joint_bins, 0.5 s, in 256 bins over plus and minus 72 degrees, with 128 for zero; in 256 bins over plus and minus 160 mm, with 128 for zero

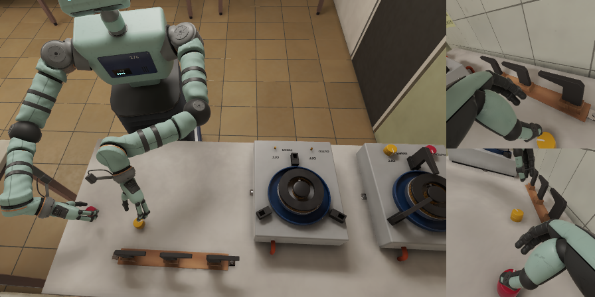R joints 66 43 -30 63 124 -93 6, 617 -175 835, -35 30 -88, 64 77 1, 42, tips 13 12 105, 18 66 105, 3 66 105. L joints 89 23 -58 76 67 -114 158, 678 -1 904, 36 -30 -88, -64 -77 0, 42, tips 13 -12 105, 18 -67 106, 3 -67 105. Torso joints 156. Base. Camera 956 271 1673, -52 4 -85, 13 99 -4

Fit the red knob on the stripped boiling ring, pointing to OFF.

127 129 129 129 129 128 128 131 128 128 128 128 128 128 128 128 128 129 127 128 128 128 127 129 134 128 128 128 128 128 128 128 128 128 128 125 119 127
